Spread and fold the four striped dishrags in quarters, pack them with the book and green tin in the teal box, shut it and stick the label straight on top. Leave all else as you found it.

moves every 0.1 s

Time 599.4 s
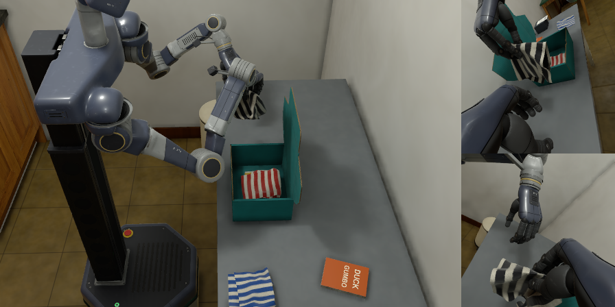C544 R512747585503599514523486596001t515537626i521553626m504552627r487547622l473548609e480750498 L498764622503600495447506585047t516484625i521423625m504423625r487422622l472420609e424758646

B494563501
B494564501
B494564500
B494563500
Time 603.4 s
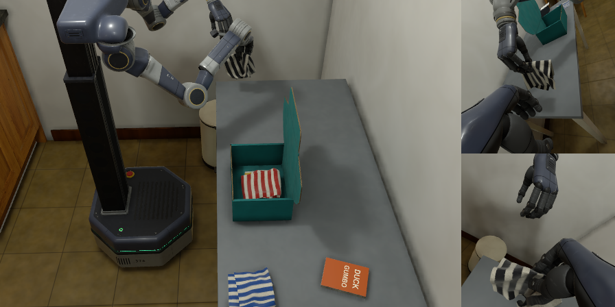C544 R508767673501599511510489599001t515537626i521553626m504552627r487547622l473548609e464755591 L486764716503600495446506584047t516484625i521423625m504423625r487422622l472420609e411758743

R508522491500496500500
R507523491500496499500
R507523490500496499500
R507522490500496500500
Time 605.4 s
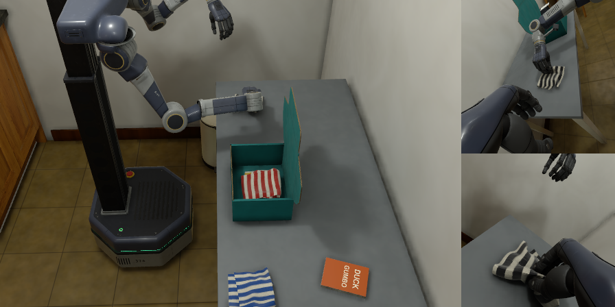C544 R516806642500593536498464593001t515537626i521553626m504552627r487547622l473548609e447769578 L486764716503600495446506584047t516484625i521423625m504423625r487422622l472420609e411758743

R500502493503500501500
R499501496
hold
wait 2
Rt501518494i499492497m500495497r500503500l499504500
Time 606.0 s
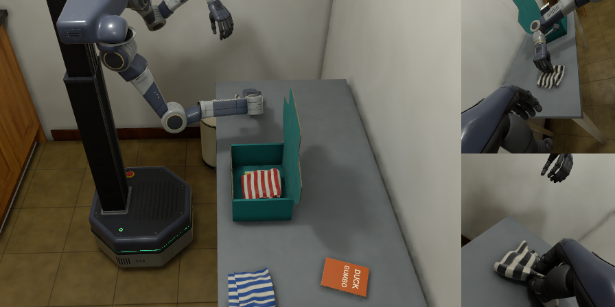C544 R516807641499593537498463593001t515537626i521553626m504552627r487547622l473549609e447769577 L486764716503600495446506584047t516484625i521423625m504423625r487422622l472420609e411758743

Rt500505497i500502499m500503498r500511501l499510501
Rt500495499i500509500m500512500r500513500l499512500
Rt500492499i500512500m500511499r501508499l500513500
Rt500491500i500508499m500508499r501507499l501507499
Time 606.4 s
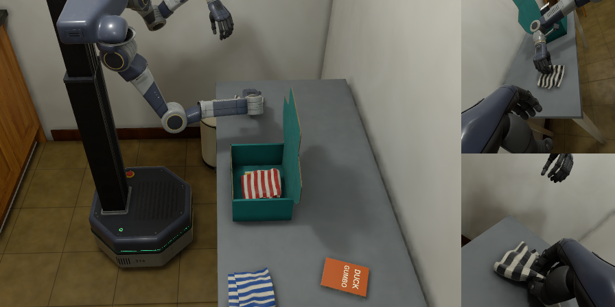C544 R516807641499593537498463593016t515532624i521563626m504563626r488559621l472563609e447769577 L486764716503600495446506584047t516484625i521423625m504423625r487422622l472420609e411758743

Rt500496500i500502499m500502499r500505500l501505500
hold
Rt500497500i500502500m500502500r500504500l500504500
Rt500494500i500506500m500506500r500507500l500507500
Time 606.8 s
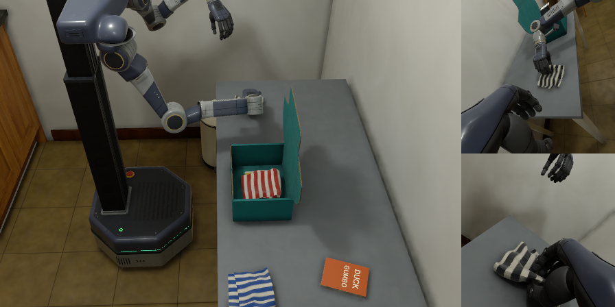C544 R516807641499593537498463593021t515529624i521565625m504565625r488565621l473567609e447769577 L486764716503600495446506584047t516484625i521423625m504423625r487422622l472420609e411758743

hold
hold
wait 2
Rt500498500i500502500m500502500r500502500l500502500 Lt499499499r500501500
R499498497499500499500 L501501497
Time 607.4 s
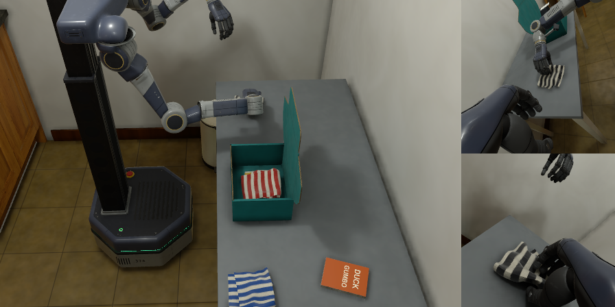C544 R516807641499593537498463593031t515524624i521570625m504570625r487571621l473573609e447769577 L486764716503600495446506584047t516484624i521423625m504423625r487422622l472420609e411758743

R499497494498499499500 L502502495t499498500i500502500m500501500r500502500l500502500
R499496491497499500500 L504503492t500496500
R499494489496500500500e502498493 L506505491t500498500m500502500
R499491492495501500500e501498493 L508507491t500496500i500502500r500501500
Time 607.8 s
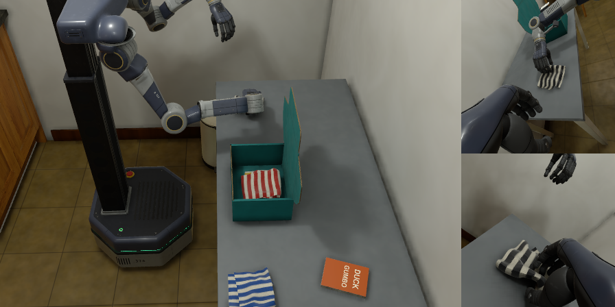C544 R516805638499594533497467594034t515523624i521571625m504572625r487572621l473574609e447769576 L488766713503600495446506584042t515481624i521424625m504424625r487424622l472422609e412759742

R499488497495502500500 L509508491t500501500i500501500
R498484501493506500500 L512510491500499500500
R497480504492510500500 L514512492500498500500
R496479507493513500500 L514512493500497500500
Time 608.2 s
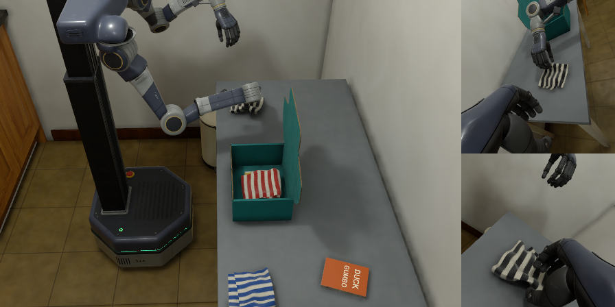C544 R515799638502597523506477597034t515523624i521571625m504572625r487572621l473574609e446770575 L494770709503600495445506583042t515482624i521425625m504425625r487424622l472422609e415760740

R496480507494515501500 L513511494501497499500
R496484507495516501500 L511509494501497499500
R497490508495516501500 L508508494500497500500
R497494508496515501500 L506507494500497500500
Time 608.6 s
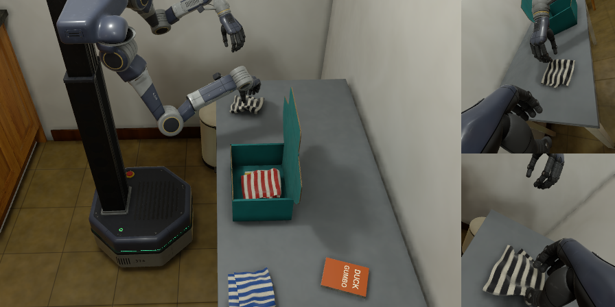C544 R514792641505599513530486594034t515523624i521571625m504572625r487572621l473574609e443771576 L499775707503600495441505581042t515482624i521425625m504425625r487424622l472422609e418761738

R497498507498514501500 L505506495
R497500507498514501500 L504506496501498500500
R497499508498514500500 L503506496
R497500509498514500500 L503505495500498500500
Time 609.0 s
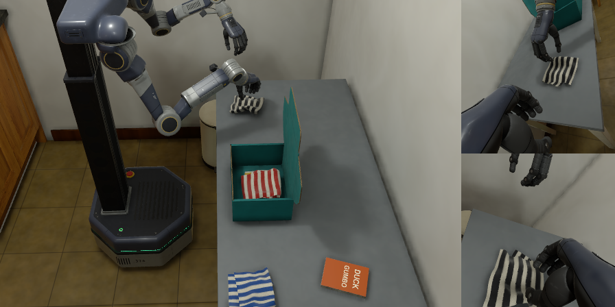C544 R514792644506599509550490586034t515523624i521571625m504572625r487572621l473574609e440773578 L501778705503600496439505579042t515482624i521425625m504425625r487424622l472422609e418762737

R497500509498514501500t500499500 L503505495
R497500509498514501500 L503505496500498500500
R498500509499515501500 L503504496
R497501509499515501500 L502503496501499500500
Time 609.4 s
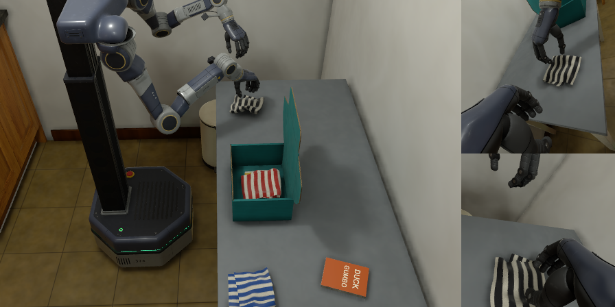C544 R513792649505600505568493573035t515522624i521571625m504572625r487572621l473574609e439774581 L503781704502600496437505577042t515482624i521425625m504425625r487424622l472422609e419763736

R497501510499514501500 L501503496501499500500
R497501511499514501500 L501503496500498500500
R498501511499515500500i500501500m500501500r500501500l500501500 L501503497
R498502510500514500500 L501502498
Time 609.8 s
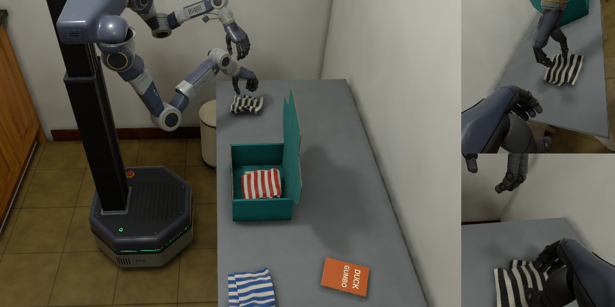C544 R512793653505600502583495556035t515522624i521572625m504572625r487572621l473574609e439774585 L504782703502600497435504576042t515482624i521425625m504425625r487424622l472422609e419764735

R497502509500513501500 L500501498501499500500
R498502508500511501500 L500500498
R498501507500509500500 L499500498
R498501505500507500500
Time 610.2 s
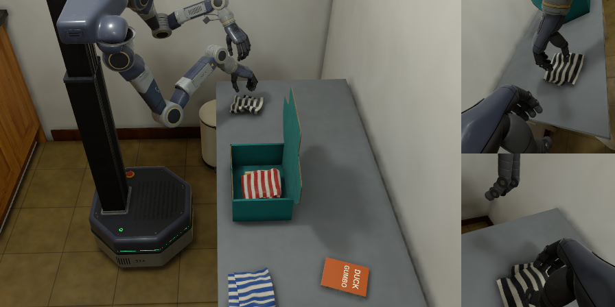C544 R512794657504600501591496541036t515522624i521572625m504573626r487573621l473575609e440773589 L504783702502600498434503575042t515482624i521425625m504425625r487424622l472422609e419764734

R498501503500505501500
R499500501
hold
hold
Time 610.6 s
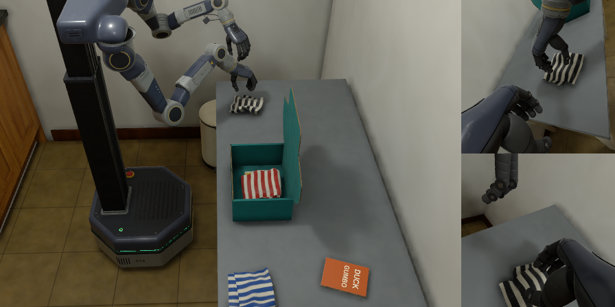C544 R511794659503600501593497537036t515522624i521572625m504573626r487573621l473575609e441773590 L504783702502600497434503575042t515482624i521425625m504425625r487424622l472422609e419764734

hold
hold
L500499498
R499500498
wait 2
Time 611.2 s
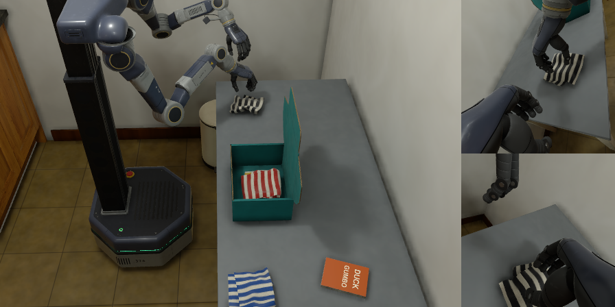C544 R511794658503600501593497537036t515522624i521572625m504573626r487573621l473575609e441773590 L504783702502600497434503575042t515482624i521425625m504425625r487424622l472422609e419764734

hold
R500499500501503500500
R501499501501507500500
R501500502500510500500
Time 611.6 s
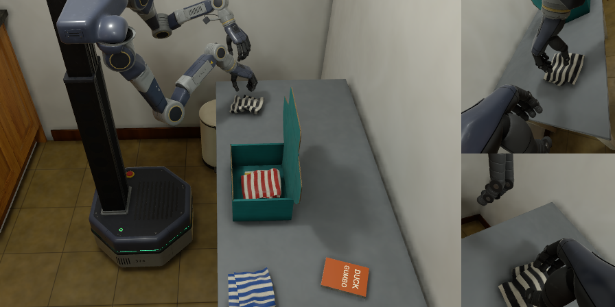C544 R512794659503600501595496530036t515522624i521572625m504573626r487573621l473575609e441773590 L504783702502600497434503575042t515482624i521425625m504425625r487424622l472422609e419764734

R502501502500512499500
R503502502500514499500
R503503503500516500500
R504504503500516500500
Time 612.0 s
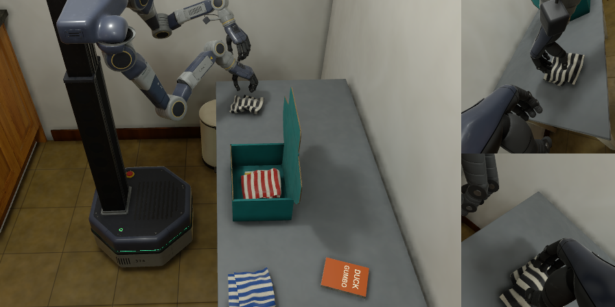C544 R514796660504600500600496508036t515522624i521572625m504573626r487573621l473575609e443771595 L504783702502600497434503575042t515482624i521425625m504425625r487424622l472422609e419764734

R504506503500515500500
R503507503500514500500
R503507502500513500500
R503507502500513500500
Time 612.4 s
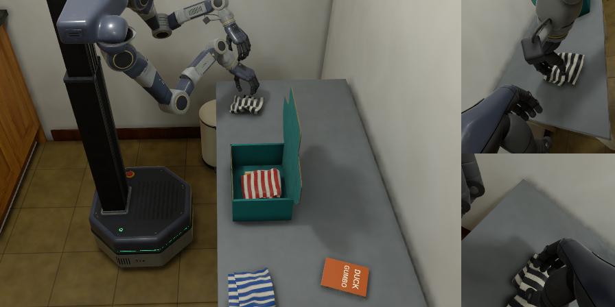C544 R516799662504600499599496486036t515522624i521572625m504573626r487573621l473575609e445769600 L504783702502600497434503575042t515482624i521425625m504425625r487424622l472422609e419764734

R503509502500513500500
R504510502500513500500
R504510502500512499500
R503512502501510499500
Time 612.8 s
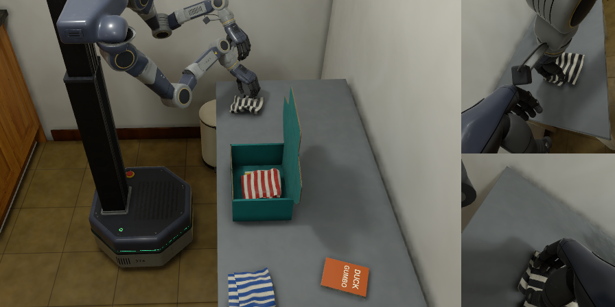C544 R518804663504600499595496468036t515522624i521572625m504573626r487573621l473575609e447766606 L504783702502600497434503575042t515482624i521425625m504425625r487424622l472422609e419764734

R503513501501508500500
R502511500500506500500
R501508500500504500500
R500504500500502500500
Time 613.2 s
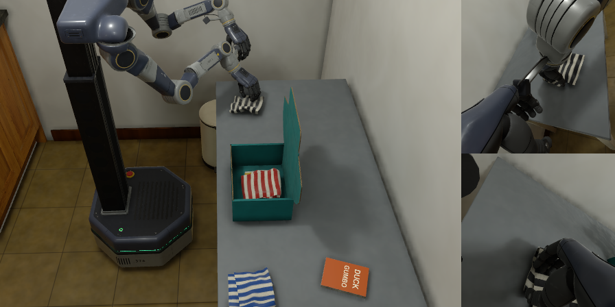C544 R519809664504600499592496460036t515522624i521572625m504573626r487573621l473575609e448764609 L504783702502600497434503575042t515482624i521425625m504425625r487424622l472422609e419764734

hold
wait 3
R499500499
R499501499
R499502499
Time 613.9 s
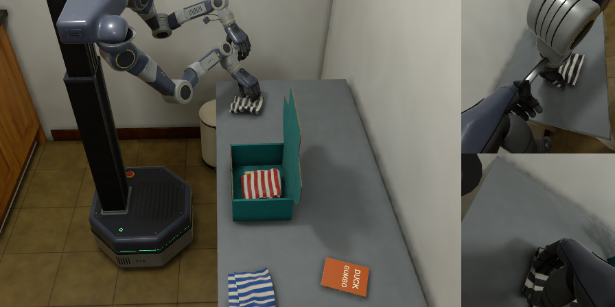C544 R519809664504600499592496460036t515522624i521572625m504573625r487573621l473575609e448764609 L504783702502600497434503575042t515482624i521425625m504425625r487424622l472422609e419764734

R499502499t500502500i500497500m500497500r500497500l500497500
R499502499t501506499i500498500m500498500r500494500l500494500
R499502499t501511498i500495499m500497499
Rt501515497i500494499m500496499r500496500l500496500
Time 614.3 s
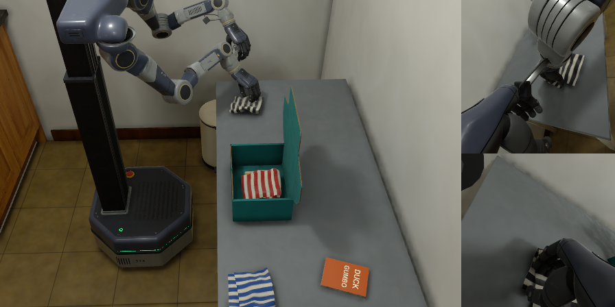C544 R519809664504600499592496460028t515527624i521570625m504571625r487568621l472570609e448764609 L504783702502600497434503575042t515482624i521425625m504425625r487424622l472422609e419764734

R498502499i500494499r500497500
R498502499i500496499m500496500r500497500l500498500
Rt500504499i500496499m500496500r500497500l500497500
R499502499t500503499r500497500l500497500
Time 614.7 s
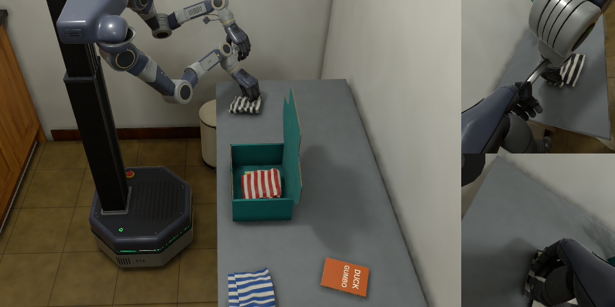C544 R519810664504600499592496460011t516539621i521563624m504566624r487565621l472567609e448764609 L504783702502600497434503575042t515482624i521425625m504425625r487424622l472422609e419764734

Rt500502500i500498500l500497500
R498503499t500498501i500500501r500498500
Rt500498501i500500501m500499501r500498500l500498500
R498502499t500503500i500498500m500498501r500498500l500498500
Rt500505499i500497500m500497501r500498500
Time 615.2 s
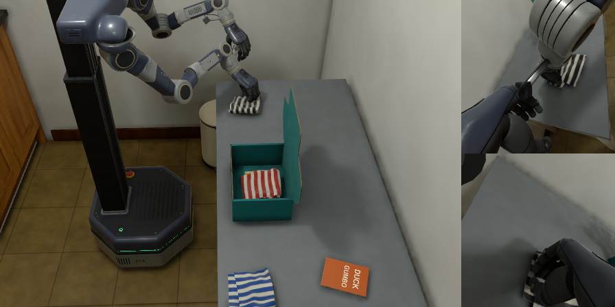C544 R519810664504600498592496460008t516539622i521561624m504563624r487561621l472563609e448764609 L504783702502600497434503575042t515482624i521425625m504425625r487424622l472422609e419764734

R498503499i500497499m500497500r500498500l500498500
Rt500504499i500497499m500497500r500497500l500498500
Ri500497499l500498500
hold
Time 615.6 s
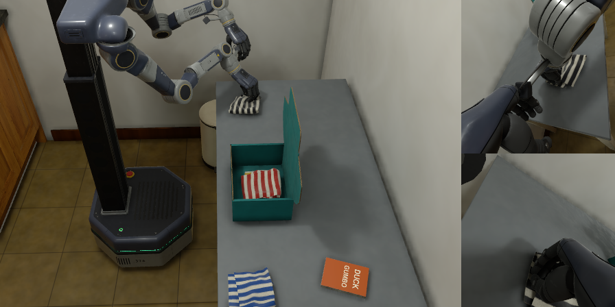C544 R519810664504600498592496460000t516544621i521557623m504560623r487558621l472560609e448764609 L504783702502600497434503575042t515482624i521425625m504425625r487424622l472422609e419764734

Rm500499501r500499500l500498500
Rt500502499m500499501r500499500
Ri500498500
Rm500499501r500499500
hold
Rt500502500l500499500
Rr500499500
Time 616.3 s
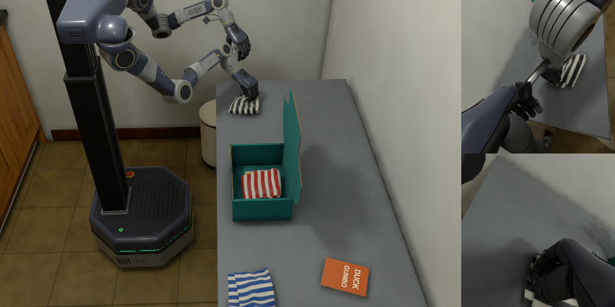C544 R519810664504600498592496460000t516545621i521556624m504557623r488556621l472558609e448764609 L504783702502600497434503575042t515482624i521425625m504425625r487424622l472422609e419764734

Rt500503499i500498499m500499500
R499499499500500500500t500504499i500497500m500499501r500499500l501499500
R499498499
R499496498i500497499r500499500
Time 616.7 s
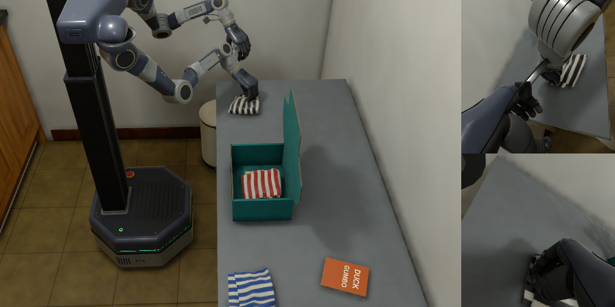C544 R519809664504600498592496460000t516546621i521556624m504556624r488555621l473557609e448764609 L504783702502600497434503575042t515482624i521425625m504425625r487424622l472422609e419764734

R498491497t501504499i499496499m500498500r500498500l500498500
R499486496
R499483495501500500500i500495499
R499483495t501505498m500499500r500498500l500499500
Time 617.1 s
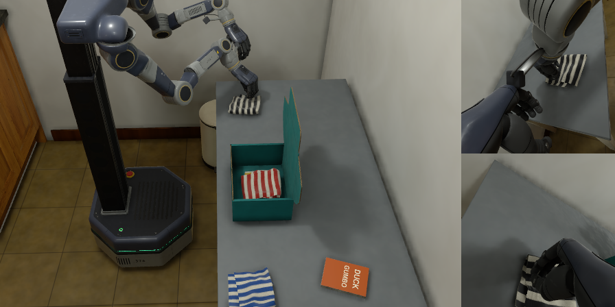C544 R519803662504600499592496460000t516546621i521556625m504555624r488554621l473555609e448764608 L504783702502600497434503575042t515482624i521425625m504425625r487424622l472422609e419764734

R499488495t499496503i500497501m500498502r500496500l500495500
R499494497r500496500l500495500
Rt499498502i500495500m500496501r500496500l500495500
R499499499t500501500i500497499m500499499r500501500l500501500 Li500499500
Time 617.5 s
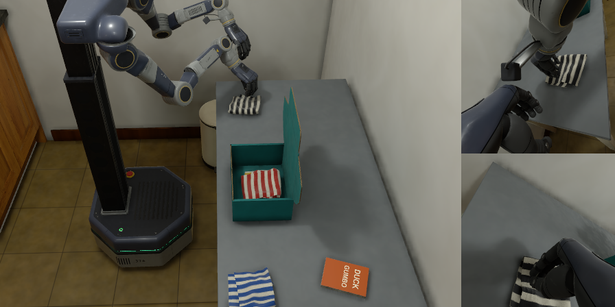C544 R519801661504600499592496460000t515542624i521553626m504552626r487549621l472550610e448764607 L504783702502600497434503575042t515482624i521425625m504425625r487424622l472422609e419764734

R498497496500499499500t501501499l500503500
R496495493500498499500t500500499i500500499r500503500l500505500 Lt500501500m500499500r500499500
R493493489499496498500t500494500i500505500m500506500r500508500l500508500 Li500499500
R491490485498494496500t500497501i500502500m500503501r500504500l500504500 L500499498t500502500i500498500m500498500r500498500l500499500
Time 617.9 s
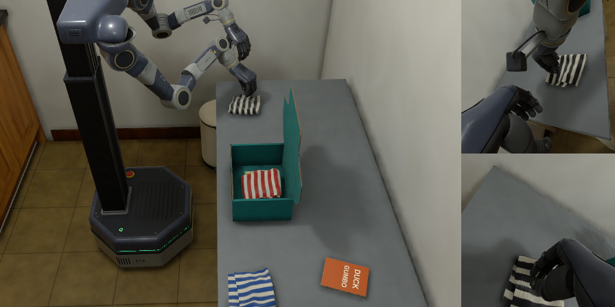C544 R517799658506600498593493464001t515539624i521555625m504555625r487555621l472557609e447767604 L504783702502600497434503575044t515482624i521424625m504424625r487424622l472422609e419764734

R488489482498493495500t500491500i500508500m500509500r500509500l500507500 L501499497500501500500
R484488480498492494500t500497500i500502500m500502500r500502500l500502500 L501499497500502500500l500498500
R481490480498492492500t500491500i500509500m500509500r500510500l500509500 L502499495500503500500r500499500
R479492481497491491500t500497500i500503500m500502500r500503500l500503500 L504500492500504500500
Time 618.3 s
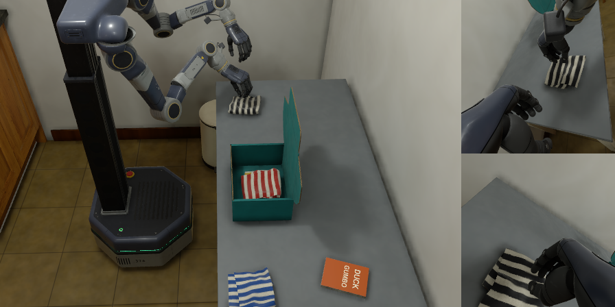C544 R510794650517598496596482477016t515532624i521562625m504562625r487563621l472564610e438774595 L506783700502600497437503578046t515484624i521423625m504423625r487422622l472420609e421763735

R476494483497490490500t500491500i500509500m500509500r500509500l500510500 L509502486500507499500
R473496484498490489500t500497500i500503500m500503500r500503500l500503500 L514504479500511499500
R471497485499491488500t500491500i500508500m500509500r500508500l500509500 L517506471500514500500
R471498486499492488500t500497500i500504500m500504500r500503500l500502500 L518507466500515500500
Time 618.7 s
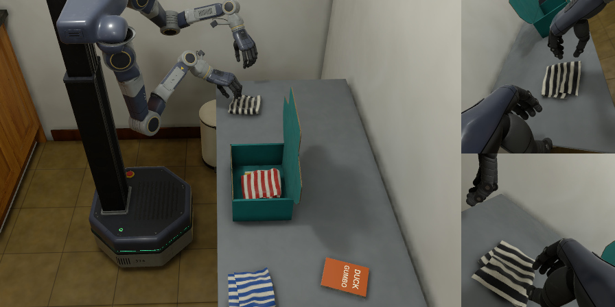C544 R499792643535594497593465491030t515524624i521569625m504570625r487570621l472572610e419780585 L512785690501600497452503588046t515484624i521423625m504423625r487422622l472420609e430760734

R470499488499492487500t500491500i500508500m500508500r500508500l500509499 L517507465500515499500
R469499491499493487500t500498500i500503500m500503500r500504500l500503500 L515507467500515499500
R468501493500494487500t501491500i500508500m500508500r500508500l501509500 L512507467500515500500
R468505493501495487500t501499500i500502500m500502500r500502500l501502500 L510508466500514500500e527488487
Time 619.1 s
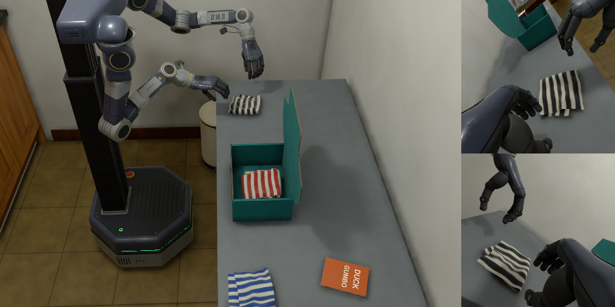C544 R486792640553585501585447501044t515518624i521577625m504577625r487577621l472580610e393779577 L519789675500600496474503596046t515484624i521423625m504423625r487422622l472420609e443755729

R467509493501495487500t500491500i500508500m500508500r500508500l500508500 L508508464500514499500
R466511494501495486500t500498500i500501500m500501500r500501500 L508508464500514499500
R466513495501496486500t500491500i500508500m500508500r500508500l500508500 L507509465500514500500
R468515496501496487500t500499500i500501500m500501500r500501500 L507510469500513500500
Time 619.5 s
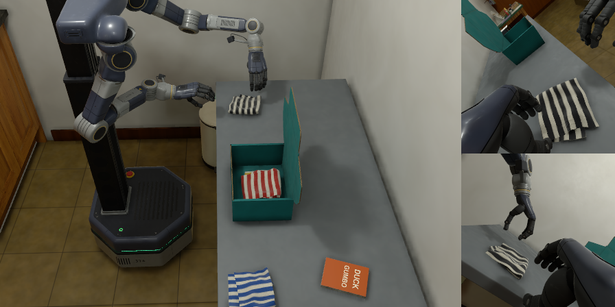C544 R472797638569573506572431506057t515511624i521583626m504583625r487583622l472588609e375772568 L522793659500600497496503600046t515484624i521423625m504423625r487422622l472420609e455751720

R473516498501497488500t500491500i500508500m500508500r500508500 L505512475500511499500
R477517498501499488500t500499500i500501500m500501500r500501500l500502499 L503513482500508499500
R481519500501500490500t500491500i500508500m500508500r500508500l500505498 L501515488500506500500
R484522503501500492500t500498500i500502500m500502500r500502500l500501500 L501518491500505500500
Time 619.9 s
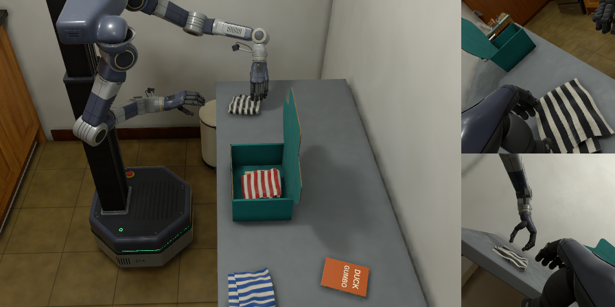C544 R462805637579560509560420506069t515505625i521589626m504589625r487589622l472592608e376770562 L524800652499600497508503600046t515484624i521423625m504423625r487422622l472420609e460749712

R488522504501500493500t500494500i500506500m500506500r500506500l500503499 L501518494500504499500
R491521504501500494500t500498500i500502500m500502500r500502500 L500516496
R493518504500500496500t500496500i500504500m500503500r500504500l500503499 L499514497500501500500
R495514503500500498500 L499510499500501500500
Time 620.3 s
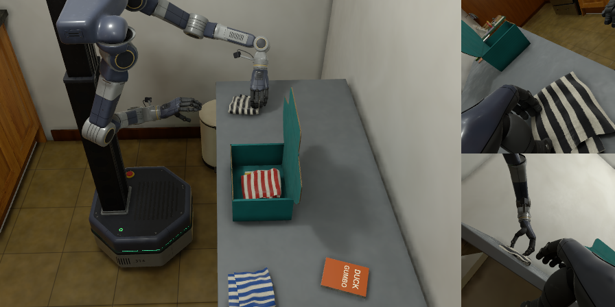C544 R459813639584553509553415506076t515501625i521593626m504592625r487593622l472593608e382774565 L524807650499600497511503599046t515484624i521423625m504423625r487422622l472420609e461749708

R498508501500500499500 L499505500
R499502500
hold
L499500500
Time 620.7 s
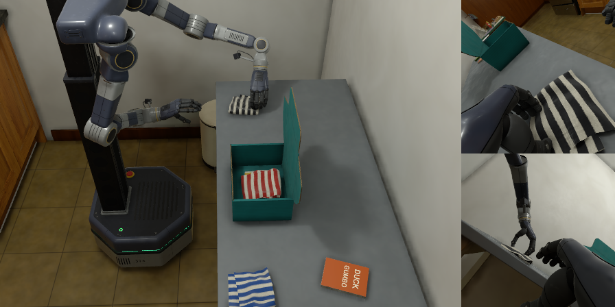C544 R459814639584553509553415506078t515500625i521594626m504593625r487594622l472595607e383775566 L524808650500600497511503599046t515484624i521423625m504423625r487422622l472420609e461750707

hold
hold
R499500500
R499500501 L499500501
hold
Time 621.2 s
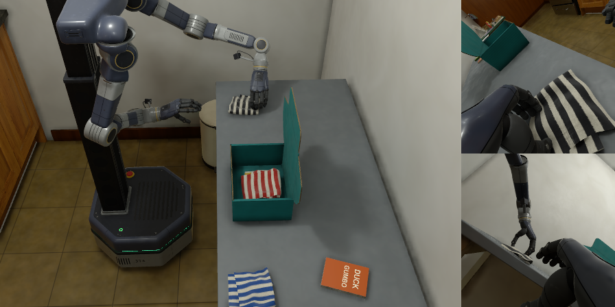C544 R459814640584553509553415506078t515500625i521594626m504593625r487594622l472595607e383775566 L524808650500600497511503599046t515484624i521423625m504423625r487422622l472420609e461750707

Li501499501
hold
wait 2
L498501499
L498502499499500500500
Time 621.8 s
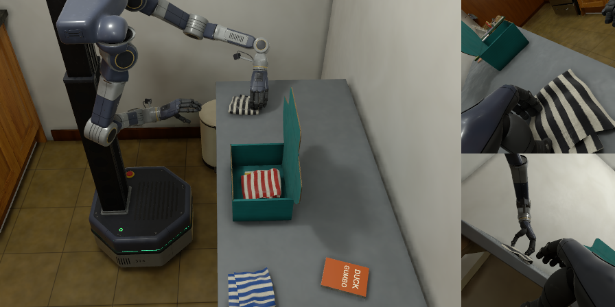C544 R459814640584553509553415506078t515500625i521594626m504593625r487594622l472595607e383775566 L524809650500600497511503599047t515484624i522422626m504423625r487422622l472420609e461750707

L497501500i500501499
L496500500
L494501500
L493500499i499500500
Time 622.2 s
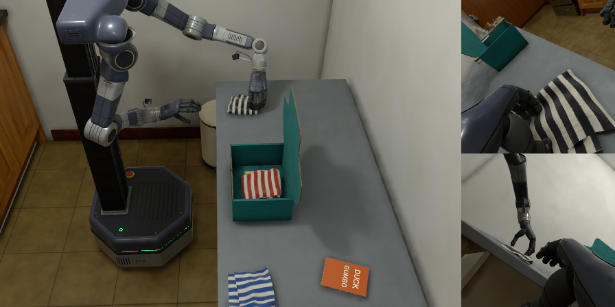C544 R459814640584553509553415506078t515500625i521594626m504593625r487594622l472595607e383775566 L523809650500600496511504599046t514484624i522423625m504423625r487422622l472420609e460751708

L492500499500499500500
L490500500500498500500
L489500500500498500500t501501501
L488501500500497500500
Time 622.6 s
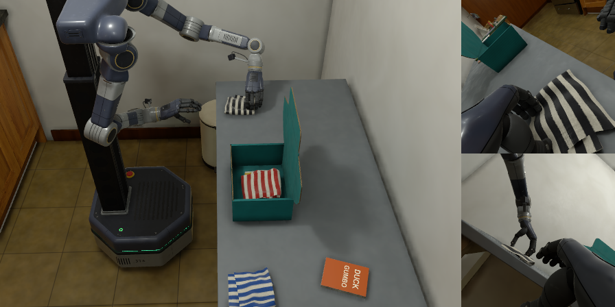C544 R459814640584553509553415506078t515500625i521594626m504593625r487594622l472595607e383775566 L519809650500600496509504600047t514484624i521423625m504423625r487422622l472420609e456754711

R500500500 L486501500500497500500
L485501500500497500500
L484501500500496501500t502500500
L482501500500496501500
